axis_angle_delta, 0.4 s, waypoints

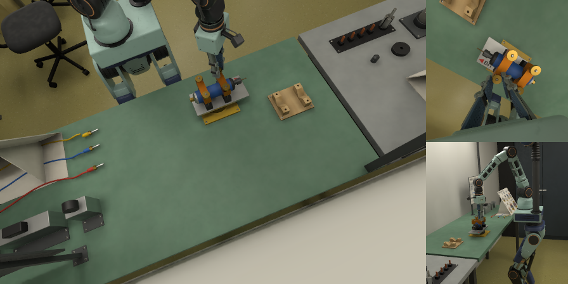R 338 288 149, -1 0 -100, 72 -69 -1, 24. Base. Camera 829 154 789, -37 4 -93, 36 93 -11

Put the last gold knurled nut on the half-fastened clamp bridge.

position: 0.1 0.0 0.1; rotation: 0.00 0.00 1.00 4.2; gripper: 0.1
base: 0.0 0.0 0.0
